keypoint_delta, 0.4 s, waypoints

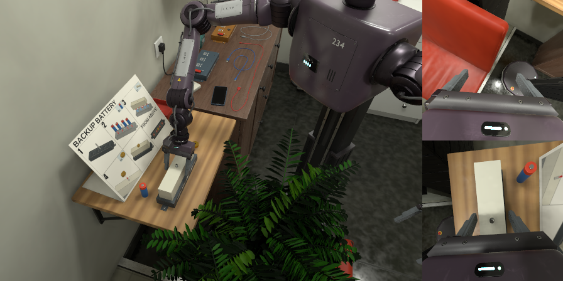R -125 946 717, -12 93 -36, -95 0 32, 72. L 562 819 379, -56 83 -4, -11 -3 99, 110. Base. Camera 1879, 1 74 68, 100 -1 0

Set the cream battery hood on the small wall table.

R501502499462500515538500489 L500500500501500501501500501 B500500500
